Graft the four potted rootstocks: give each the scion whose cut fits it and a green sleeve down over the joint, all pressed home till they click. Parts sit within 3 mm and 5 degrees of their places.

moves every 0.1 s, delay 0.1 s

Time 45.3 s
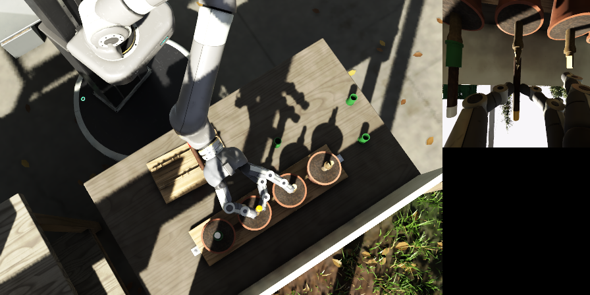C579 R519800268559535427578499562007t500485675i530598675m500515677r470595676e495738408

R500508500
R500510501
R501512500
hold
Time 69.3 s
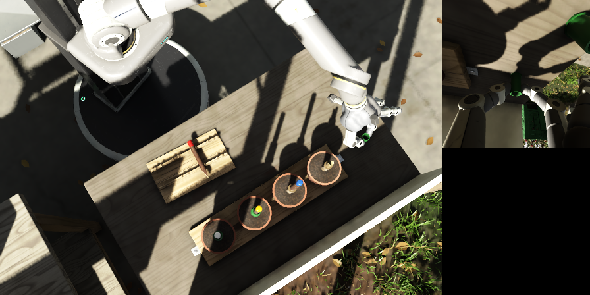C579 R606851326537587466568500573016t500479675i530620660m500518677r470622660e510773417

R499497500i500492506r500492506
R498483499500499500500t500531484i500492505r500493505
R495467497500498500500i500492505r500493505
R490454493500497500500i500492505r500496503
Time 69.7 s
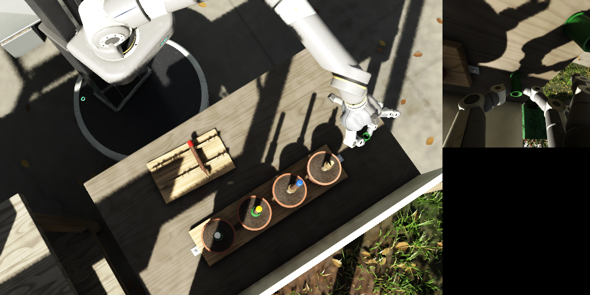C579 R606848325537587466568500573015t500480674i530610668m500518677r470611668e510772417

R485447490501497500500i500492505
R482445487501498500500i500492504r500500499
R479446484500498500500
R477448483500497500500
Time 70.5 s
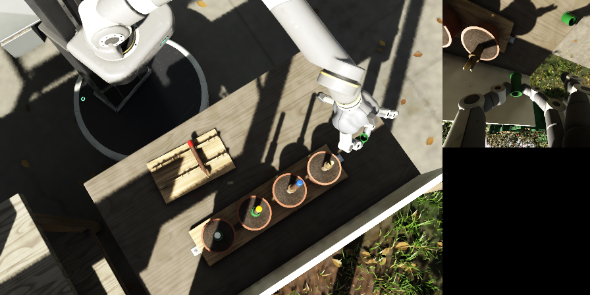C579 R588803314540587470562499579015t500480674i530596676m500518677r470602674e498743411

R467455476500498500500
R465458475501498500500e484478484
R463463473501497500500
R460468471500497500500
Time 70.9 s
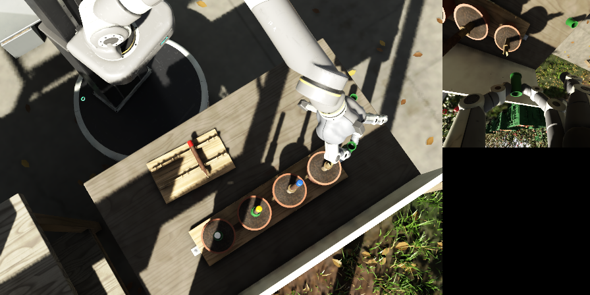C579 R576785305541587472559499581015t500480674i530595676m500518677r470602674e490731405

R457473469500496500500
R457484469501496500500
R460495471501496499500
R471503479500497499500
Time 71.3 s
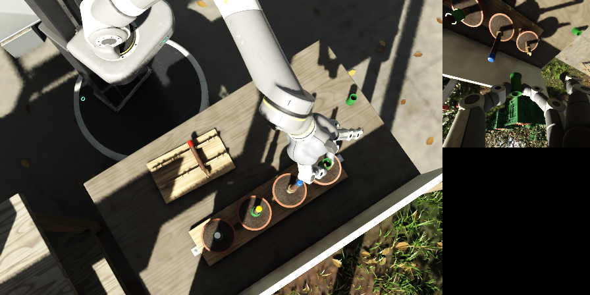C579 R555771291543587475553498585015t500480674i530595676m500518677r470602674e482723396

R481507487500497500500
R489509492500498501500
R493508494500499500500
R496505497500499500500
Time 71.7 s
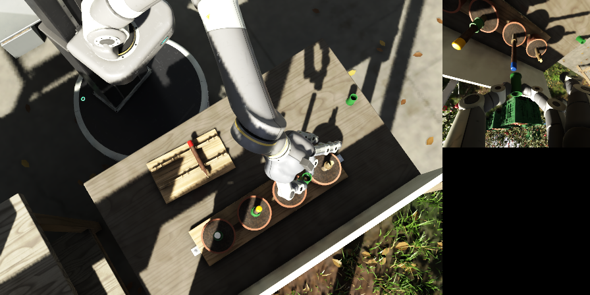C579 R546773284545586478549497587015t500480674i530595676m500518677r470602674e480720391

hold
hold
hold
R500505501
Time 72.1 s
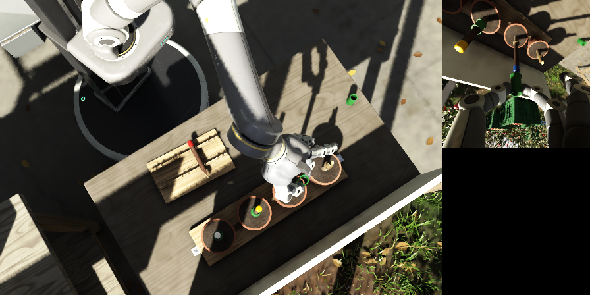C579 R545775283545587478548497588015t500480674i530595676m500518677r470602674e480720391

R500511501501500500500
R501516500
R500522499501500500500
R500531500e511509503
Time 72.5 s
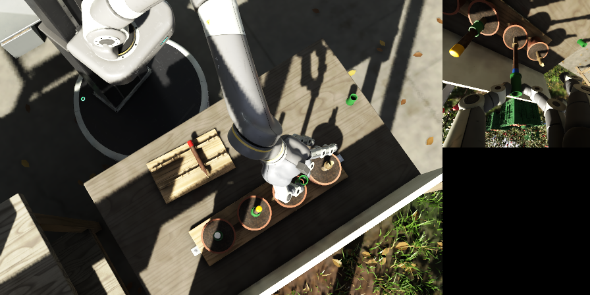C579 R545779283545587479548496588015t500480674i530595676m500518677r470602674e481721391

R500539501
R500543501
R500542500
R500537500
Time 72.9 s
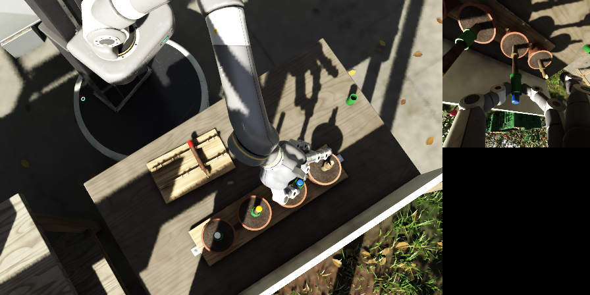C579 R545793283545587480548495588015t500480674i530595676m500518677r470602674e485725392

R500531500
R500524500
R500518500
R500514500
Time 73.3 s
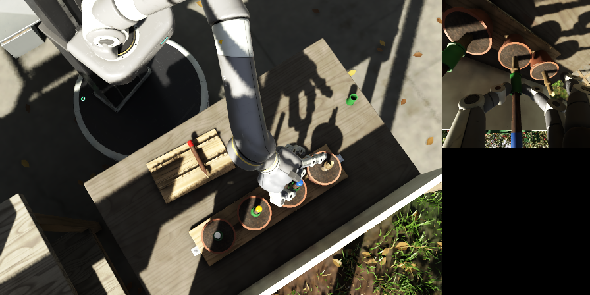C579 R545810283545587480548496588015t500480674i530595676m500518677r470602674e489729391

R500512500
R500515500
R501517501
R501517501
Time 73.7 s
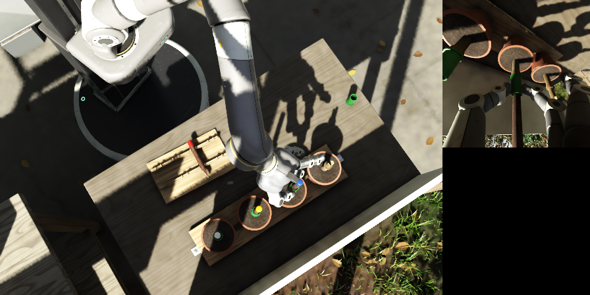C579 R544812283546586479548496587015t500481674i530595676m500518677r470602674e490730391

R501516501
R501511501
R501507501e504505501
R501506501
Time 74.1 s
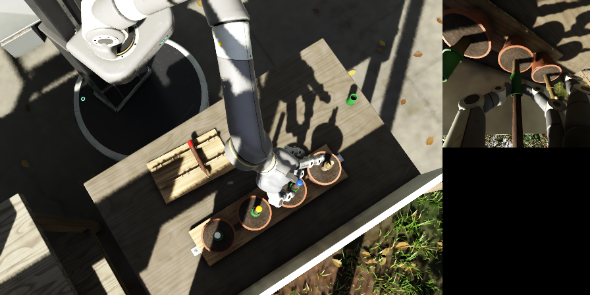C579 R544813283546586479548496587015t500481674i530595676m500519677r470602674e490730391

hold
hold
R501503501t500516494m500473489r500503498
R501500501t500500499m500499500r500501500
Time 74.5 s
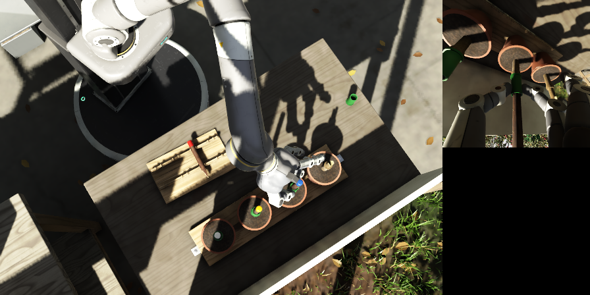C579 R544812283546586479548496587015t500481674i530595676m500519677r470602674e490730391

R500499501t500499500m500501500
R499497501499499501500t500498500m500502500
R495492503496494503500t500498500m500503500
R490485506493488505500t500495500i500508496m500506500r500507496
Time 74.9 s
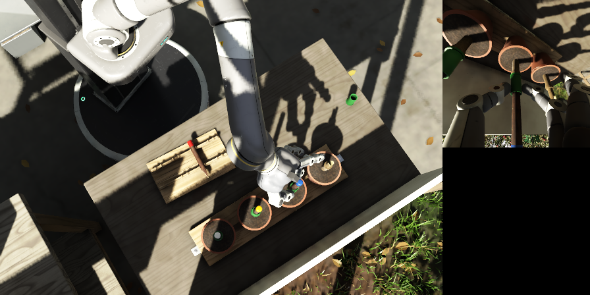C579 R544812283545587479548496588020t500477674i530595676m500521678r470602674e490730391

R483481511490482507500t500493501i500516491m500506500r500513491
R476482516487476510500t500495501i500517491r500511492
R468486522485473512500i500516490r500510492
R462491526484471514500i500513490r500511491e485491535
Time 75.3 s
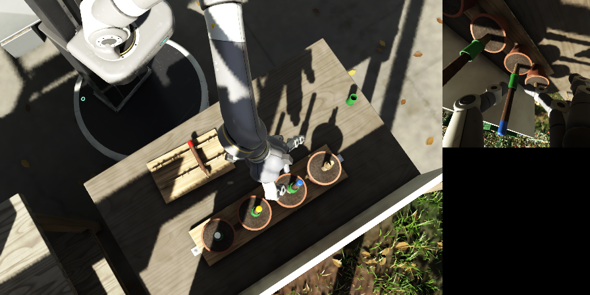C579 R535804289541588477516518597032t500472675i530611667m500527678r470613667e486725398

R457497528485469515500i500511491r500510492e485494537
R455503529486469515500r500507494e484495536
R453510528486469515500
R453515527487469515500
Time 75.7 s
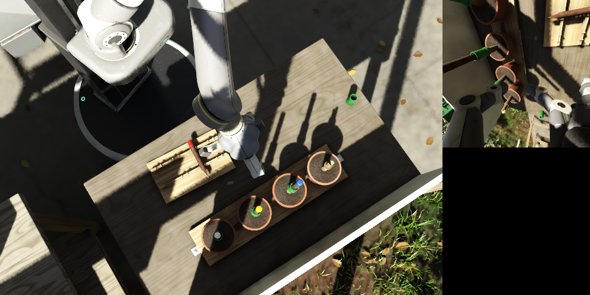C579 R519803300534590474472536589033t500471675i530623658m500527678r470623658e478722414

R455520524488469516500i500501499r500501499
R457524520489469516500
R460529517489469517500
R463532514490469517500
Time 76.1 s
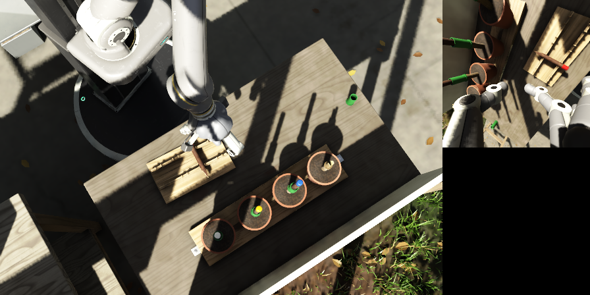C579 R499811311527592471427539556033t500471675i530624657m500527678r470624657e472722426

R468533510491470517500
R472534505491470516500
R477534502492470517500
R482532499493470517500
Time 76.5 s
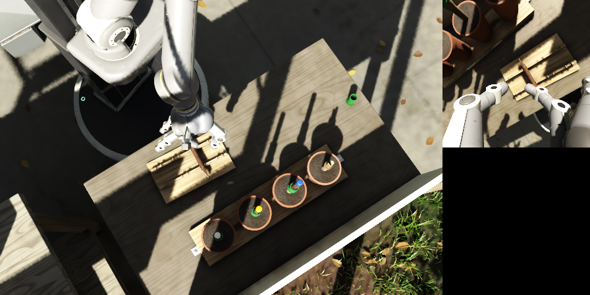C579 R483828315518593467402520503033t500471675i530624657m500527678r470624657e472723428

R489527497494472516500
R493521496495476514500
R497515497496481511500
R500510498497485509500
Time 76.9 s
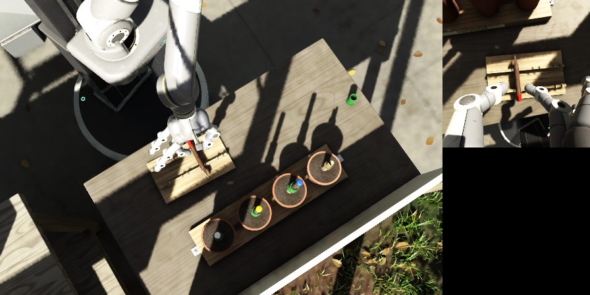C579 R478839314510593465407496463033t500471675i530624657m500527678r470624657e476723423

R500505499498491505500
hold
hold
hold
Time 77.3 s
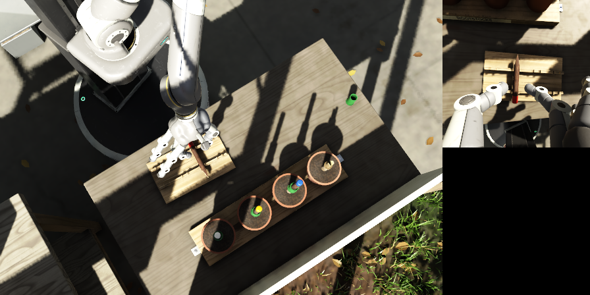C579 R478841313508593464412489453033t500471675i530624657m500527678r470624657e477724422

R501510495t500502500m500497500
R502520491t500504500m500495500
R502522490
R502517493t500504500m500495500
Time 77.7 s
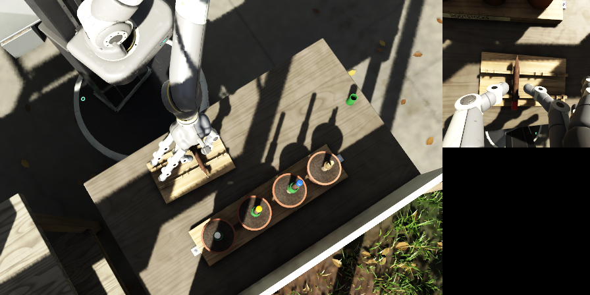C579 R478846311508593464412489453028t500473675i530624657m500524678r470624657e479724417

R501511496500500500500t500504500m500495500
R500507497m500495500
R500503499t500504501m500495500
R500501500m500495500
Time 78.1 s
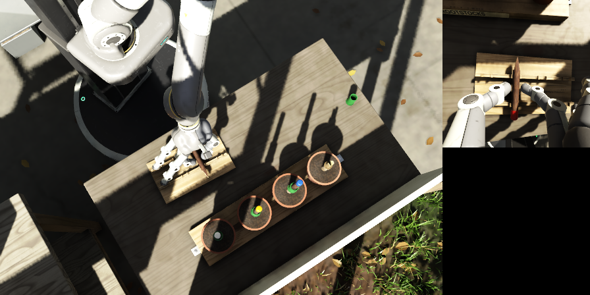C579 R479851309508593464412489453018t500477675i530624657m500519678r470624657e483725410

Rt500504500m500495500
Rt500505500m500495500
Rt500506498i500500501m500492497r500500501
Rt500518492i500496504m500473486r500496504
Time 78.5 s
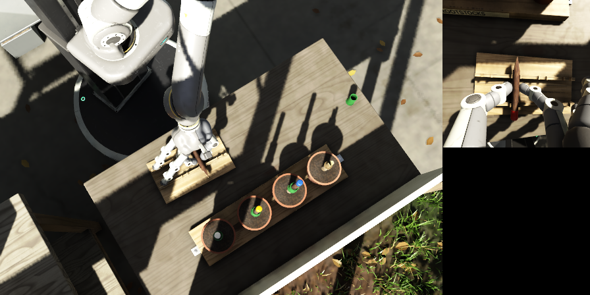C579 R479851309508593464412490453011t500481676i530624657m500515679r470624657e483725410

Rt500529485i500493506m500458473r500493506
Rt500532482i500493506m500454468r500493506
R500497500500502499500i500492506m500454469r500492506
R500485500499508495500i500492506r500492506e492496511
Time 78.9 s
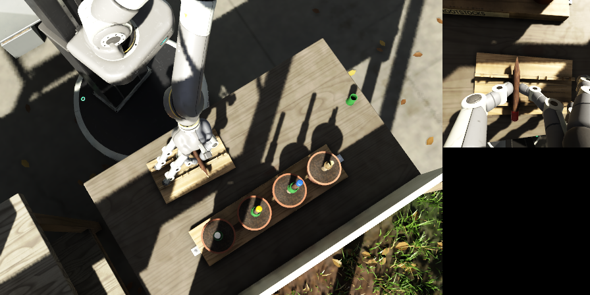C579 R479851309508593464412490454007t500483675i530618662m500513677r470618663e483725410

R502472500498515490500i500492506r500492506e484491520
R507462501498522485500i500492505r500492505e478490528
R514457501498527481500i500492505r500492505e478495535
R521455501499528479500i500492505r500492505e482502538
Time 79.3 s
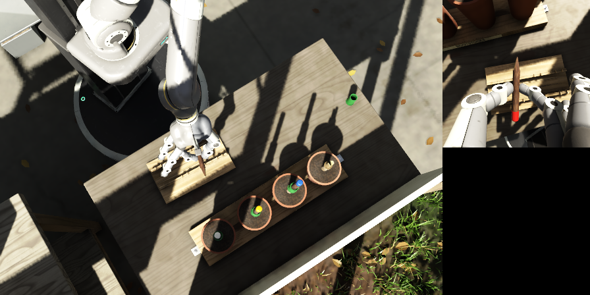C579 R481838309514590458402506479007t500483675i530608670m500513677r470608670e476721418

R527456501499528478500i500492505r500492504
R533457500500528478500
R537459500501526477500
R541461500502525476500i500499500r500495502
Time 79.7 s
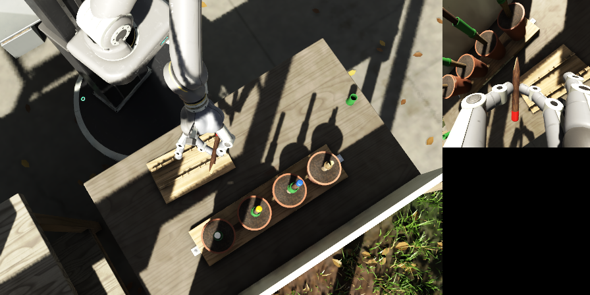C579 R494818309524583450410538521007t500483675i530600675m500513677r470599674e470725435

R542464500502525476500
R544467500503524475500
R546469500504523474500i500498501
R547472499505522474500
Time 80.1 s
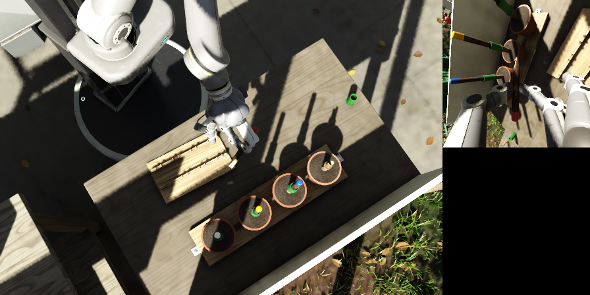C579 R513802309533575442444565552007t500483675i530599675m500513677r470595676e470730443

R549475499505522473500
R549479499506521472500
R548482498507520471500
R546487497508519470500
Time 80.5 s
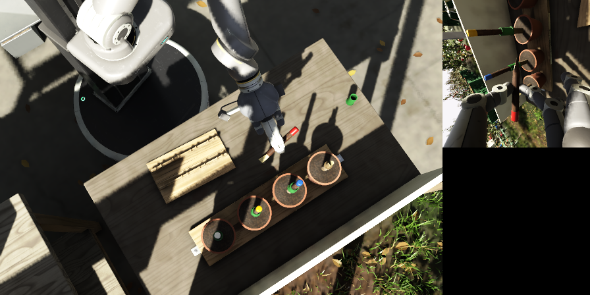C579 R535792308541565436494572569007t500483675i530597676m500513677r470595676e474736446

R545491497508518470500
R541495496509517470500
R538499494509516470500
R533503492510515470500
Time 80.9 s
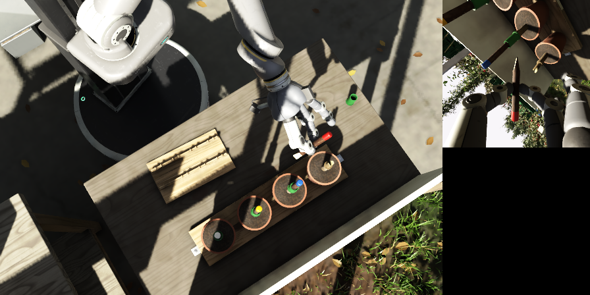C579 R555788307549553431544554572007t500483675i530597676m500513677r470595676e480740445

R529507492511514470500e512506491
R522510491510511473500e515513494
R516512490508509477500e518521497
R510511490506507481500
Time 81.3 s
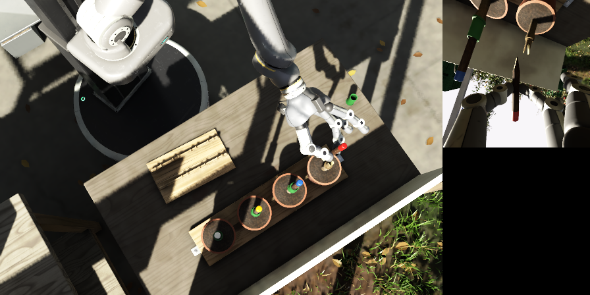C579 R567791303555541428573518566007t500483675i530597676m500513677r470595676e485743441

R506510491505505486500
R503506495503502492500
hold
hold
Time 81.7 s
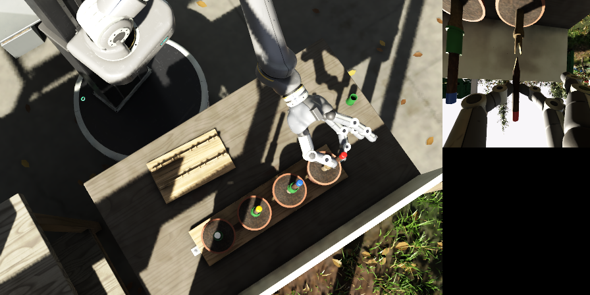C579 R570795300557536426579500561007t500483675i530597676m500513677r470595676e491752440

hold
R500505501500498500500
R500511502501496499500
R499513501
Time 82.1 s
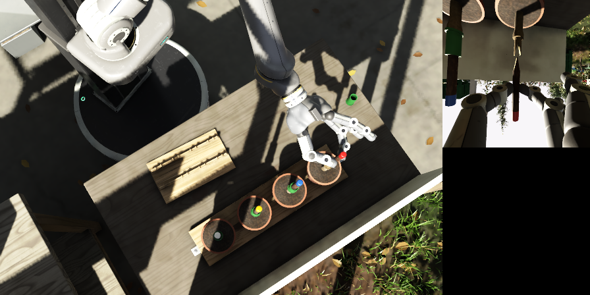C579 R570796300559536428578499563007t500483675i530597676m500513677r470595676e492753441

R499514500
R500514500
R500512500
R500510499
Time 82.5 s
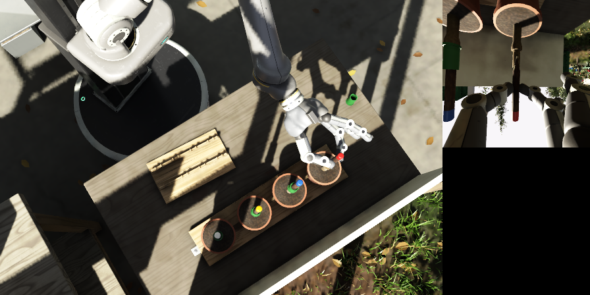C579 R570801301560536429577499564007t500483675i530597676m500513677r470595676e494759441

R500508500
R500510500
R500512500
R500512500
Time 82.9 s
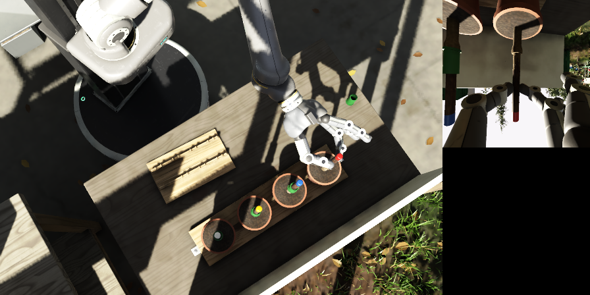C579 R570803300561535428577498564007t500483674i530597676m500514677r470595676e496762442

R500511500
R500507500
R500504500e500500500
R500504500e500501501
